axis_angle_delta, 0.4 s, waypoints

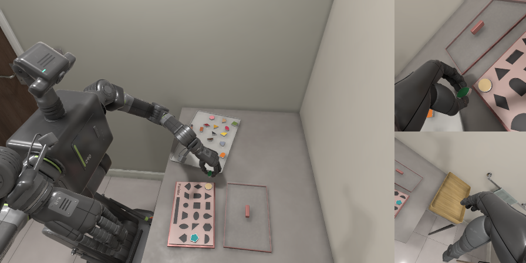R 313 -340 498, 0 0 -100, 100 0 0, 96, tips 15 -12 123, 21 106 124, 4 106 125, -13 107 122, -28 104 102. L 468 159 65, 0 0 -100, -99 11 0, 16, tips 15 -32 124, 23 -63 125, 6 -63 125, -10 -42 57, -21 -41 52. Base. Camera 590 -538 1019, -17 70 -70, 98 19 -4

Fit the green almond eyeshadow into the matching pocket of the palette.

right position: 0.0 0.0 0.0; rotation: -0.26 -0.96 0.08 0.1
left position: -1.5 -5.9 -0.1; rotation: 0.00 0.00 -1.00 18.3; gripper: 0.1; thumb: 0.0 -0.7 -0.2; index: -0.1 0.4 -0.1; middle: 0.0 0.4 -0.2; ring: -0.1 -0.1 -0.1; little: 0.0 0.0 0.0
base: 0.0 0.0 0.0
